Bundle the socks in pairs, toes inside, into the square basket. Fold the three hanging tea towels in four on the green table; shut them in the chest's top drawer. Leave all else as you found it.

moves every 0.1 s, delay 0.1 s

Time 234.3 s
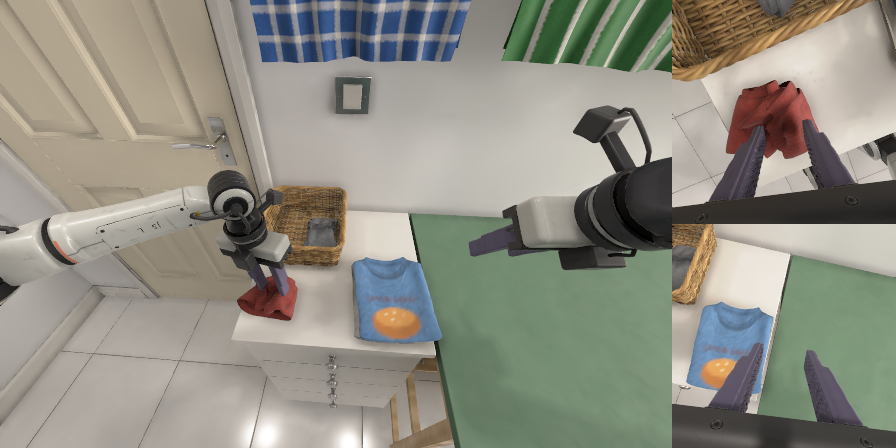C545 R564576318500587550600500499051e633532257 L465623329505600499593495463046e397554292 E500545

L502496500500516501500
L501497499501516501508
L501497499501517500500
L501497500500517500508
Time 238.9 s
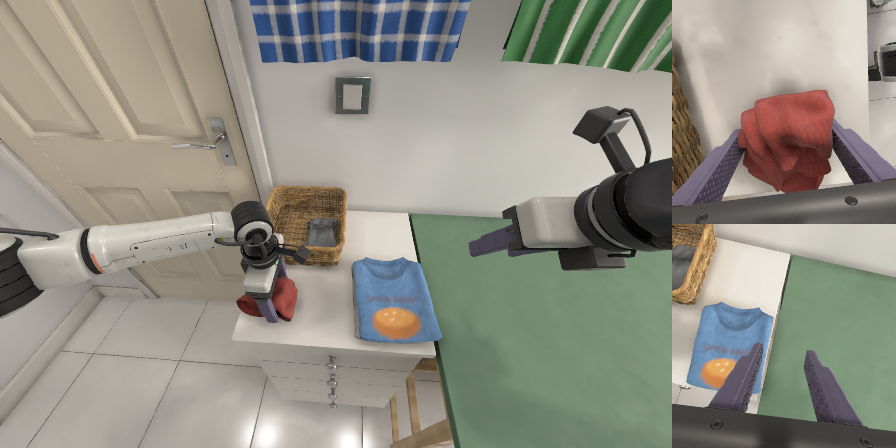C545 R564576318500587550600500499051e633532257 L465639330500600502492502400096e401557293 E500545

L500500500500500500488
hold
hold
hold
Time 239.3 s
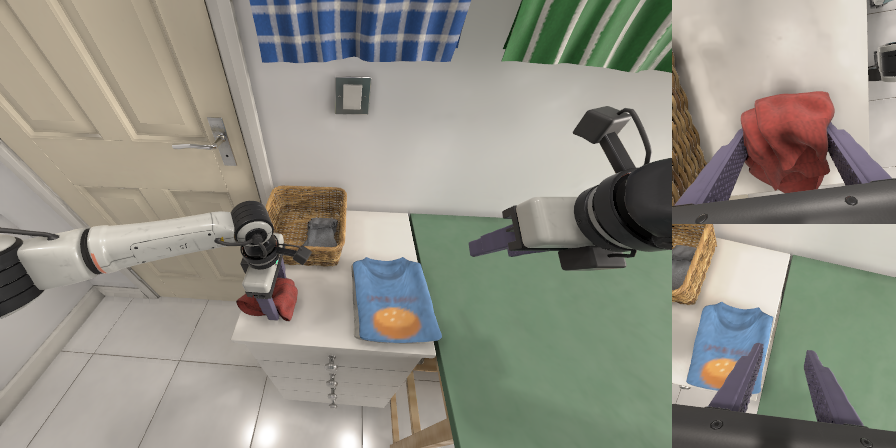C545 R564576318500587550600500499051e633532257 L465639330500600502492502400084e401557293 E500545

L500500500500500500487
hold
hold
hold
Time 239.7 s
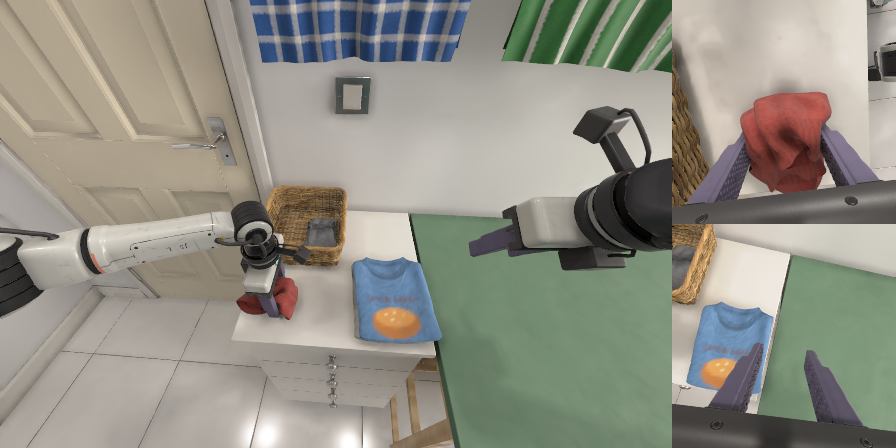C545 R564576318500587550600500499051e633532257 L465639330500600502492502400071e401557293 E500545

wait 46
L500500500500500500490
L500500500500500500490
L500500500500500500490
hold
hold
L500500500500500500497
hold
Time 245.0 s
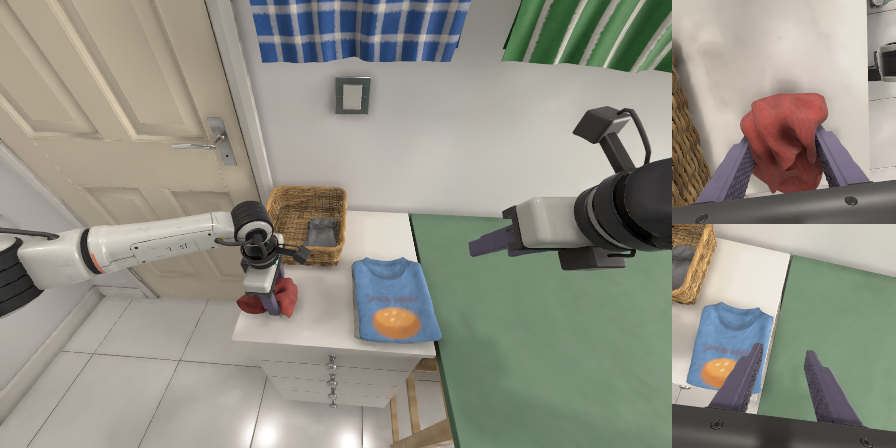C545 R564576318500587550600500499051e633532257 L465639330500600502492502400058e401557293 E500545

hold
L500500500500500500490
L500500500500500500490
L500500500500500500497
